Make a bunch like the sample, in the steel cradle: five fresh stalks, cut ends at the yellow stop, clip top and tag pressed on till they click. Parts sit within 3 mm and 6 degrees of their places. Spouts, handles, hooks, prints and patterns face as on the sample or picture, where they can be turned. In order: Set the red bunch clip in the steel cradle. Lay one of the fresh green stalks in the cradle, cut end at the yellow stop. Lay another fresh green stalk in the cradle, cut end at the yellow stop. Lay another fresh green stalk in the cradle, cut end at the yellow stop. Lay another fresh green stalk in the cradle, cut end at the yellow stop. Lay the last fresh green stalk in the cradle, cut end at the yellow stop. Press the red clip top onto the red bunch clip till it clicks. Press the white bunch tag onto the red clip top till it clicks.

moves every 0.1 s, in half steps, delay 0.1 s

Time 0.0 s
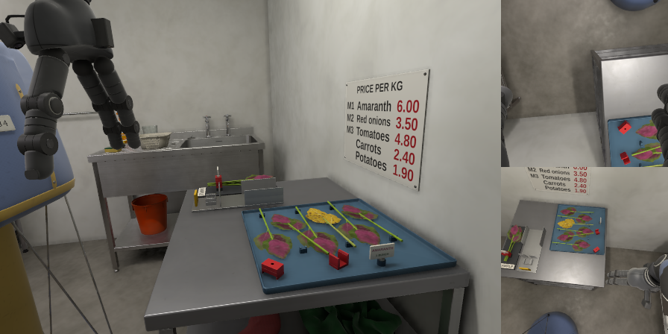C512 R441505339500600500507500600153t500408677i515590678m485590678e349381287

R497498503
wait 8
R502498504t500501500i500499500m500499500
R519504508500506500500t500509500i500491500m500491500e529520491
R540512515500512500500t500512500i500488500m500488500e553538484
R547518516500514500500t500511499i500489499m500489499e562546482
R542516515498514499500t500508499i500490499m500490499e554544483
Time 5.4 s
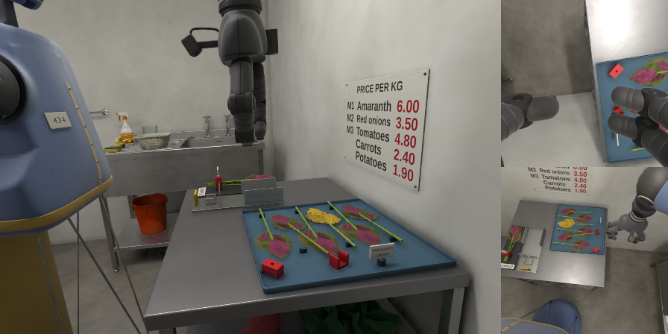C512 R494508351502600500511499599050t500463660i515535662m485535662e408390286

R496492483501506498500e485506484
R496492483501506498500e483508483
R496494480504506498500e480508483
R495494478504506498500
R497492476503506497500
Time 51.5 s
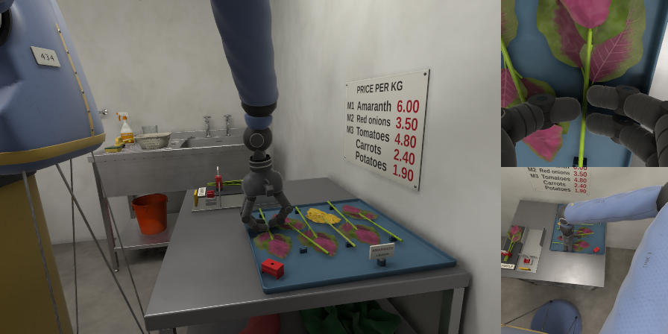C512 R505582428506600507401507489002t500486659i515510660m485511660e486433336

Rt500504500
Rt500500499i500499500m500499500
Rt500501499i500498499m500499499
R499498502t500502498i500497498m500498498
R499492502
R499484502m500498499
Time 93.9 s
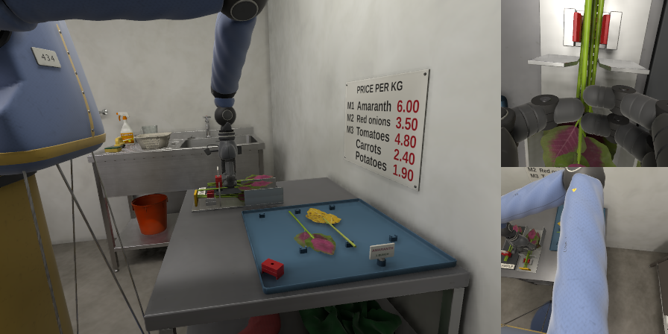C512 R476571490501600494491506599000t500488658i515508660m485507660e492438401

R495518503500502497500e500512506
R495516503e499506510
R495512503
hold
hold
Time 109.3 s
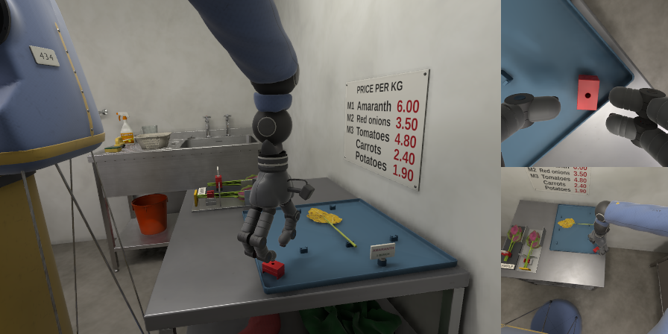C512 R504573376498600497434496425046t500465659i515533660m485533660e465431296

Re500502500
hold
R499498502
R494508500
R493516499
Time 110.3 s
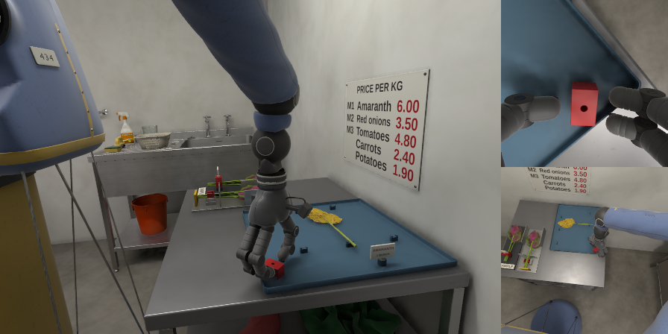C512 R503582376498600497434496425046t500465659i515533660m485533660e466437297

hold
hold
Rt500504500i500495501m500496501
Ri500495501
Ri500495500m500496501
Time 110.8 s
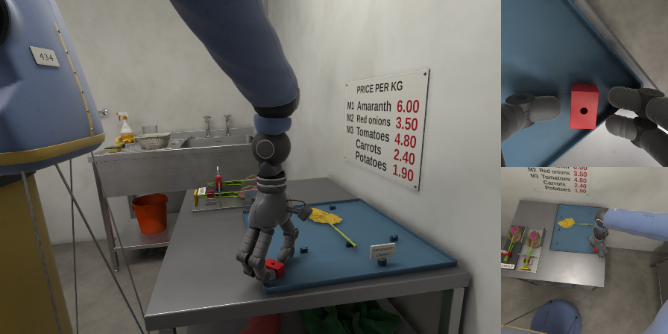C512 R503582375498600497434496425040t500468659i515530661m485531659e466437297

Rt500505500i500494500m500496501
Ri500494500m500496501
Rt500504500i500495500m500496501
Rt500503500i500494500m500496501
Rt500503500i500494500m500496501
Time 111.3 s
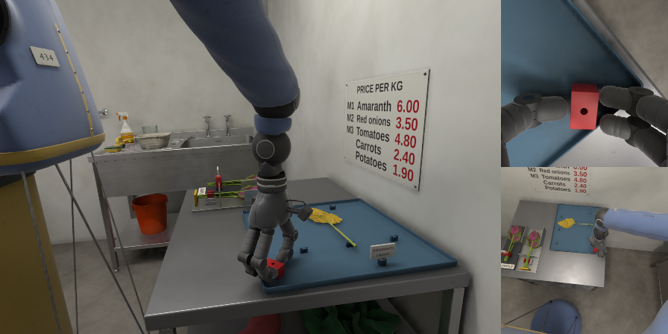C512 R503582376498600497434496425028t500473659i515522660m485526659e466437297

Rt500503500i500494500m500496501
Rt500499499i500499499m500496501
Rm500496501
Rt500501499i500498499m500501500
Rt500504499i500497499m500501500
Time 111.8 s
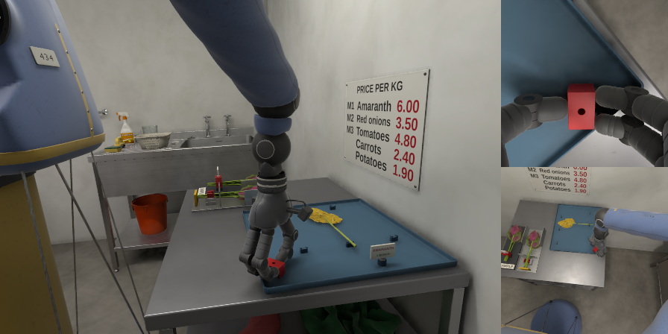C512 R503582376498600497434496425024t500473659i515519660m485520659e466437297

Rt500506498i500495499m500500499
Rt500506498m500498500
Ri500495498
Rt500505498m500497500
hold
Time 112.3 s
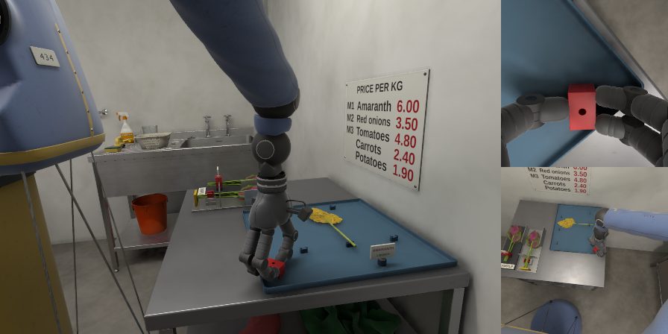C512 R503582376498600497434496425022t500475659i515518660m485521659e466437297

hold
R499494502
R499486502
R499468502
R499448502
R496428507502502501500
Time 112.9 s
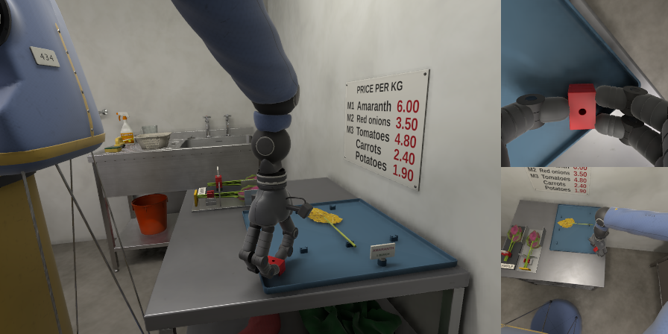C512 R504578375499600497434497425022t500475658i515518660m485521660e465434296

R492416512502504501500e490454494
R485412530500508500500
R477418552498512499500
R468438575499516502500
R460462590499518502500
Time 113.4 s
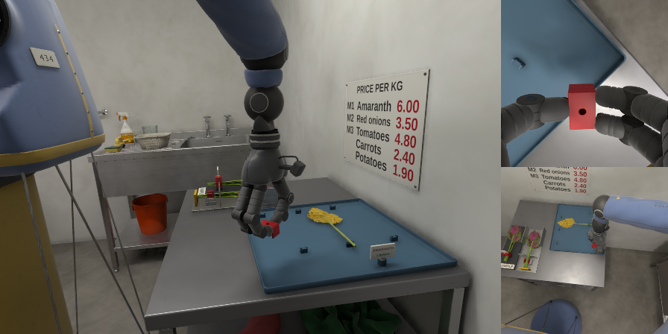C512 R500557383499600498429498430022t500475658i515518660m485521660e466423298

R457480600499518502500e545496567
R453492605500518500500m500497498e547502574
R451498608502520501500e546510576
R452500606502520501500e543516576
R453496605500520500500e542514580
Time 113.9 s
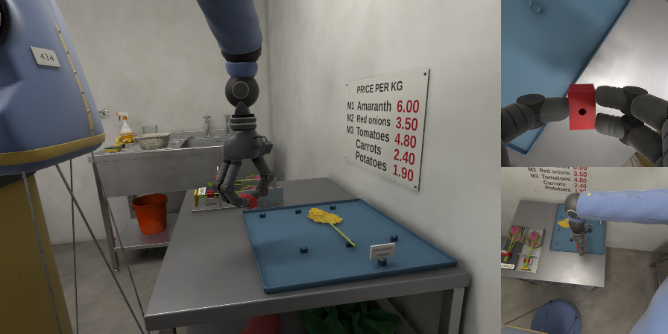C512 R489554410498600498417497444022t500475658i515518660m485521659e478424319

R451496608500520500500e543514589
R451498610502520501500e539516593
R452498609502518501500
R452498606500518500500
R452494609500520500500
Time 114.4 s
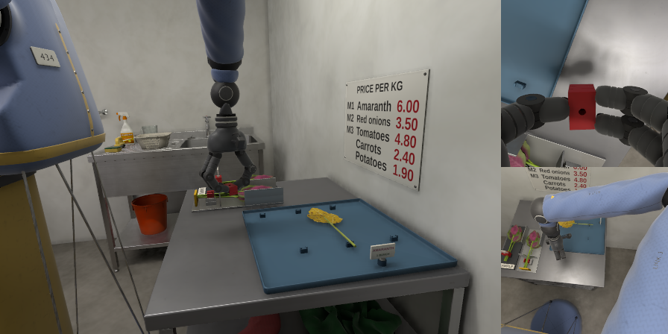C512 R477554438497600498409497459022t500475658i515518660m485521659e489427346

R452500606500520500500e524510602
R452500609502520501500e517478616
R455500606502518501500e511474614
R455502606500518500500
R456516599500520500500
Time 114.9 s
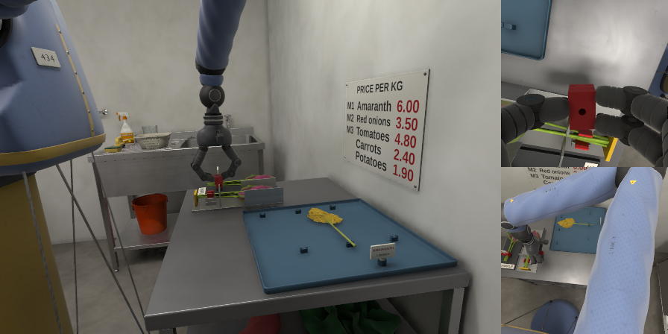C512 R465554467497600498403497477022t500475658i515518660m485521659e493425377

R458532593503520500500
R466548574503516500500
R476554553501510498500
R485544530500506500500e497534537
R491528513e501522517
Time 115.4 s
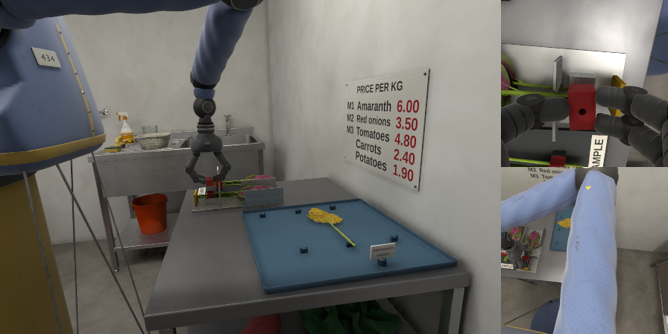C512 R457565486497600499401496490022t500475658i515518660m485521659e493437396

R496512505
hold
R499498502
hold
R499498502
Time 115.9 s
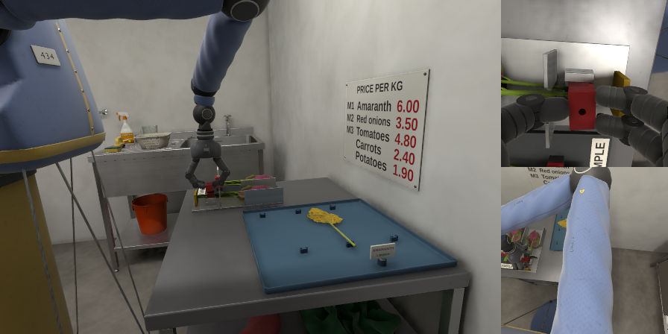C512 R456568487496600499400496491022t500475658i515518660m485521659e493438397

hold
Rt500509496i500491496m500493496
R499500502500502500500t500515493i500486493m500488494
R500500503500506500500t500518491i500484492m500486493
R500502506497508500500t500518491i500484492
R500504506497508500500t500518491
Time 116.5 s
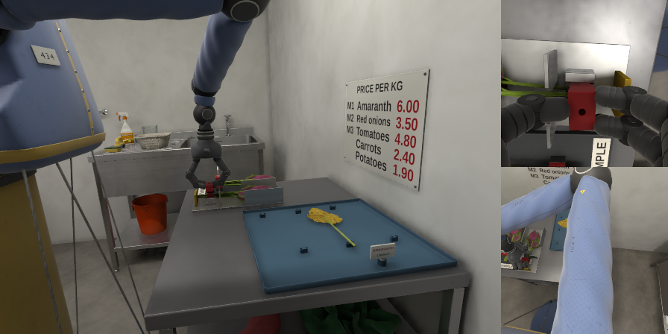C512 R457568487496600499400496494020t500476658i515517660m485519658e493439397

R499506504499506502500i500484492
R500508503500504500500
R500510503
R499508502
R499506502
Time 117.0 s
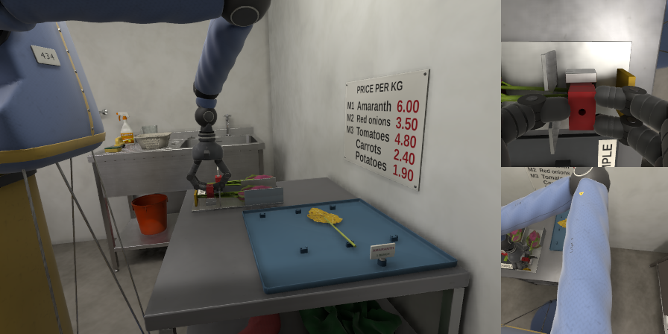C512 R457571488496600499400496498020t500476659i515517660m485519658e493441397

hold
hold
hold
R496500502500500497500
R496504502498498496500
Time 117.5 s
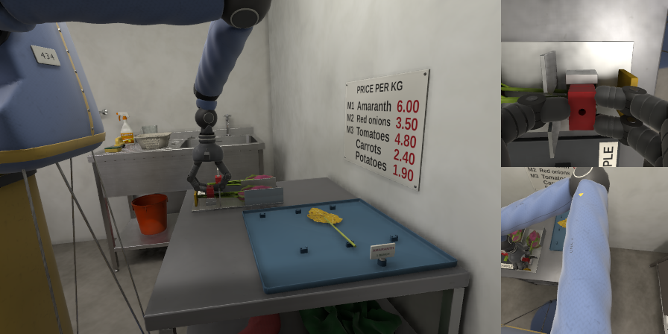C512 R457571488496600499400496498020t500476659i515517660m485519658e493442398

R497510503498498496500
R499516502498500496500
R499520502500500497500
R499524502t500519490m500487495
R499528502
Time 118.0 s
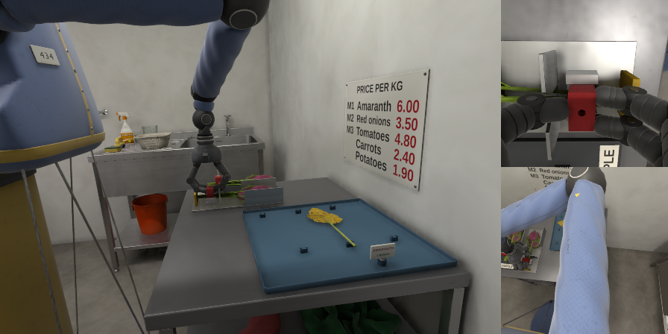C512 R457573488500600498400500497020t500476658i515517659m485519657e492442400

R499528502
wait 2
R500518500
R498510499
R498502499
R497496500
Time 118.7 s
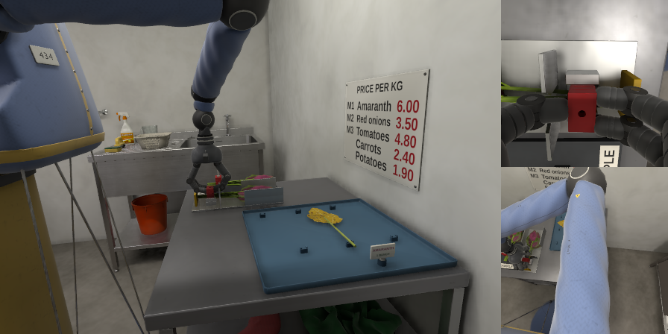C512 R457573488499600498400499497020t500476657i515518658m485519657e492442400

R497496500
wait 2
Rt500510496i500491497m500493498
Rt500500499i500499500m500499500
Rt500499500i500501500m500501500
Rt500498500i500503500m500503500
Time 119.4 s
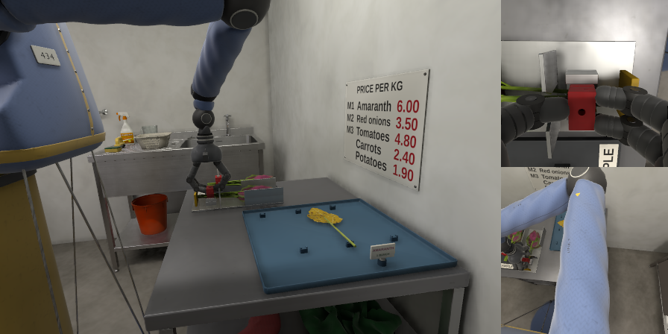C512 R457572488499600498400499497023t500474658i515519660m485520658e493442399

Rt500497500i500504500m500504500
Rt500494500i500509500m500507501
R499500502i500508500
Rt500498500m500504501
Rt500501500
Rm500501501
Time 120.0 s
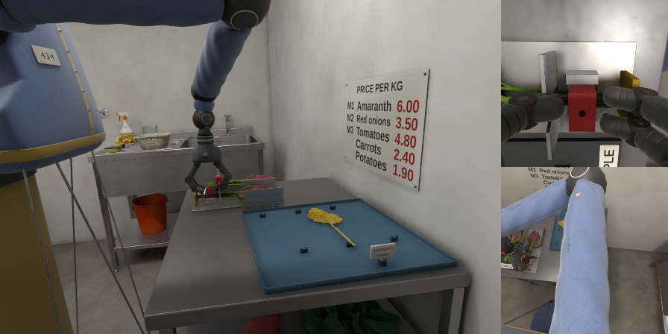C512 R457572488499600498400499497036t500469658i515528660m485528659e492442399

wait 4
R499492502
R499484502
R499476502
R496474502
R496480502
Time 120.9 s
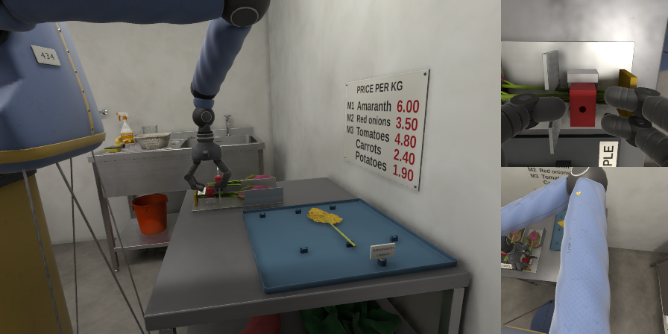C512 R457569488499600498400499497036t500470658i515528660m485528660e493439399

hold
hold
hold
hold
R501488498t500504500i500496500m500496500e498486499
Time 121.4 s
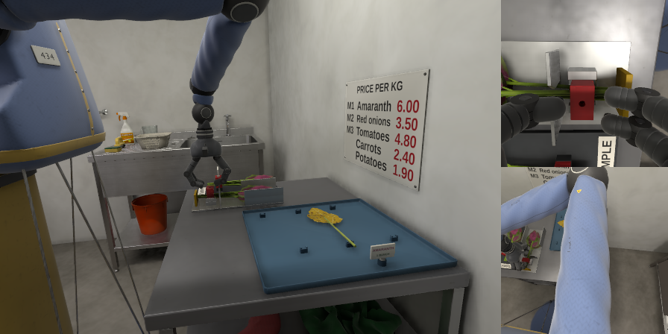C512 R457567488499600498400499497036t500470658i515528660m485528660e493438399

R508476491498504499500t500505500i500495500m500495500
R525468474498512499500i500495500m500495500
R543466455500518500500t500498500i500499500m500499500
R563476435500526500500t500502499i500497499m500497499
R575488424500530500500t500501500i500499500m500499500
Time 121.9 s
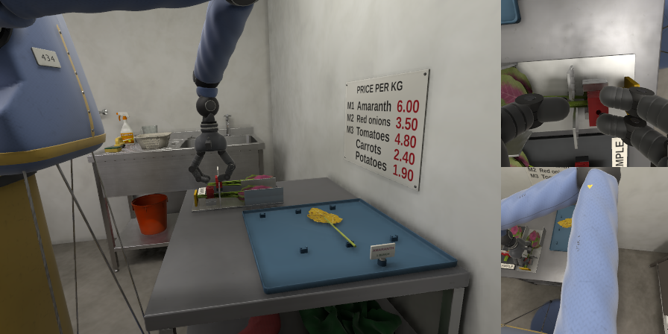C512 R466560479500600498400500510028t500473658i515524660m485523660e493432387

R579496420500532500500t500503499i500497499m500497499
R579498420498532499500t500507498i500494498m500494498e496492402
R579498420498532499500t500501500i500499500m500499500
R580498421500532497500t500499501i500502501m500502501
R579500420500532497500t500497502
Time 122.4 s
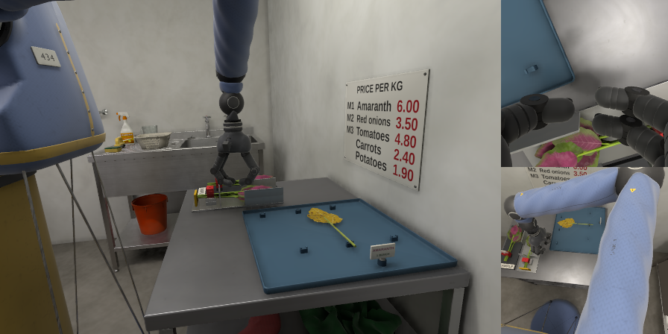C512 R487560457499600498408500538021t500477657i515520659m485520659e492431360

R577498421498532499500
R580498421498532499500
R580498421498532499500e483498430
R580498421500532497500e482498438
R579498423500530497500e482500440
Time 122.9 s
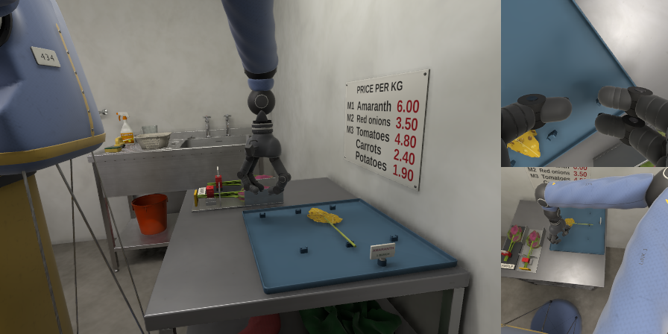C512 R509560435499600498423500564024t500476659i515522660m485522660e488431341

R579498420500532497500
R579498420498532499500
R579498420498532499500
R580496421500532497500
R580496421500532497500e486504467
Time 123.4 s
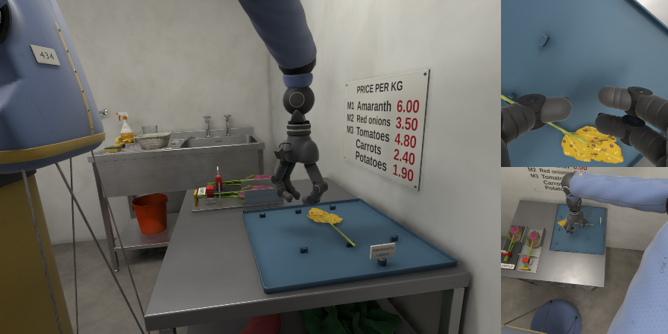C512 R530560413499600499445501583024t500476659i515522660m485522660e483433327

R579496423500532497500e490504478
R579496423498532499500e491510477
R580498418498532499500e495514485
R577508421500532500500e498518493
R573520426500530497500
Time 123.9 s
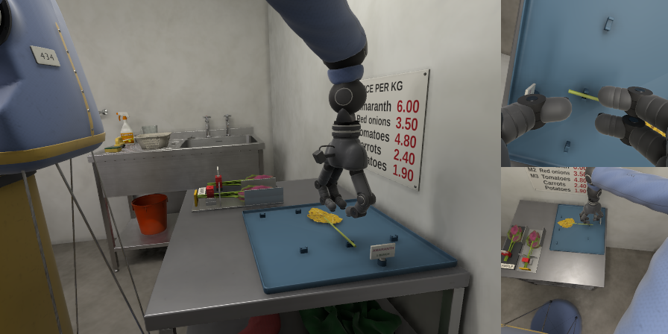C512 R552561391499600499471500596024t500476659i515522660m485522660e481434322

R566532435500528497500
R551542449500524497500
R532538469498516499500
R516526485
R503512497
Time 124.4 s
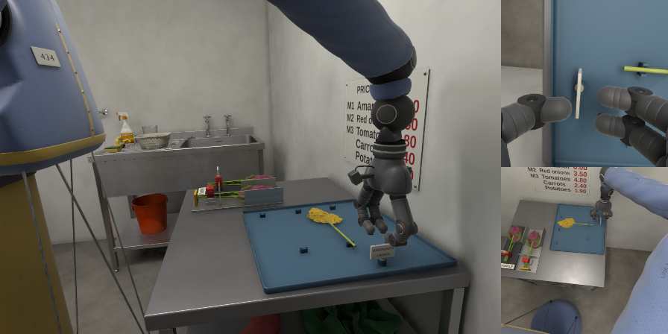C512 R564570379499600500489500599024t500476659i515522660m485522660e482442323

R497500503500500497500
hold
R497496503
hold
hold
R496504499t500507500i500495500m500495500
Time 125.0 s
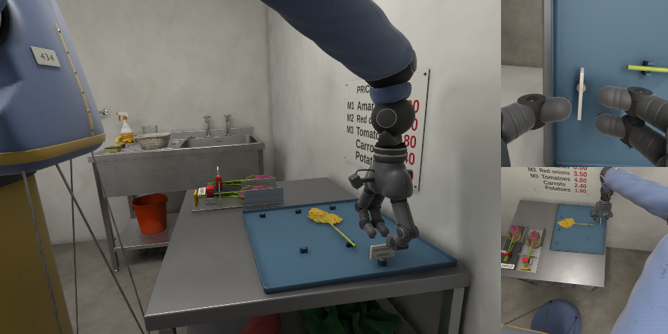C512 R564571379500600500489500599024t500476659i515522660m485522660e481442323

R493510496498502499500
R491524495i500495500m500495500
R494534498t500503500i500495500m500495500
R496534499t500502500i500495500m500495500
R499522502t500503500i500495500m500495500
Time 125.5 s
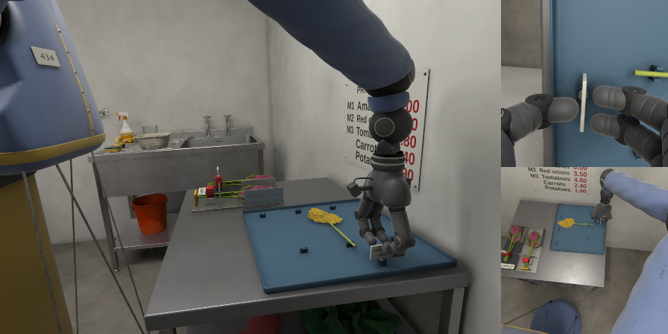C512 R563577377500600499490501599010t500483659i515516660m485515660e481447323

R499508502t500504500i500495500m500495500
Rt500504500i500495500m500495500
Rt500504500i500495500m500495500
Rt500502498i500498499m500498499
Rt500509493i500493495m500493495
